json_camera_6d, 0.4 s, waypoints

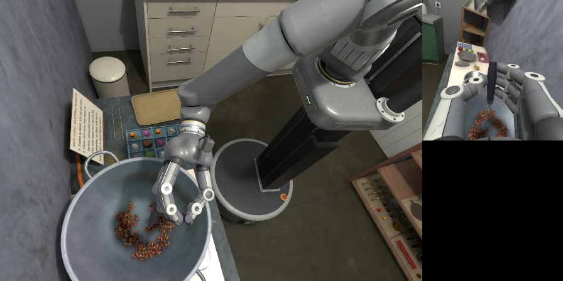R -65 157 501, -11 96 -27, -89 -22 -40, 10, tips 0 -19 176, 30 14 177, 0 14 177, -30 13 177. Base. Camera 950, 18 -48 -86
{"arm": {"position": [-0.065, 0.157, 0.501], "rotation": [0.441, -0.198, -0.875, -0.891, -0.217, -0.400], "gripper": 0.010, "thumb": [0.000, -0.019, 0.176], "index": [0.030, 0.014, 0.177], "middle": [0.000, 0.014, 0.177], "ring": [-0.030, 0.013, 0.177]}, "base": [0.000, 0.000, 0.000]}

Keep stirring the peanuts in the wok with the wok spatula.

{"arm": {"position": [-0.044, 0.147, 0.475], "rotation": [0.410, -0.381, -0.829, -0.909, -0.244, -0.337], "gripper": 0.000, "thumb": [0.000, 0.009, 0.163], "index": [0.030, -0.001, 0.171], "middle": [0.000, -0.003, 0.170], "ring": [-0.030, 0.000, 0.172]}, "base": [0.000, 0.000, 0.000]}
